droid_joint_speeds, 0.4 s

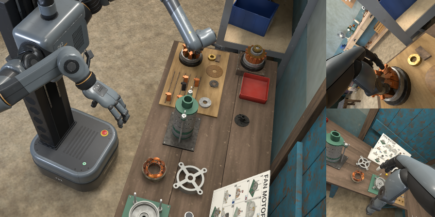R joints 39 101 0 128 96 -86 48, 478 -288 1184, 0 0 -100, 100 0 0, 96, tips 17 -13 122, 29 106 124, 6 107 125, -18 107 121. L joints 97 64 -116 86 91 -101 137, 563 423 907, -23 5 -97, 27 -95 -12, 26, tips 17 -14 123, 26 -70 125, 6 -44 74, -13 -40 66. Torso joints 591. Base. Camera 879 -875 2143, -21 56 -80, 91 41 5

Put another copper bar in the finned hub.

[0.00, 0.00, -0.01, 0.00, -0.01, 0.00, 0.00, 0.00, 0.000, 0.000, 0.000, 0.000, 0.000, 0.000, 0.000, 0.000, 0.000, 0.000, 0.000, 0.000, 0.15, -0.04, 0.14, 0.18, 0.16, -0.16, 0.31, 0.81, 0.000, -0.013, 0.000, 0.000, 0.000, 0.000, 0.000, 0.000, 0.000, 0.000, 0.000, 0.000, 0.001, 0.000, 0.000, 0.000]
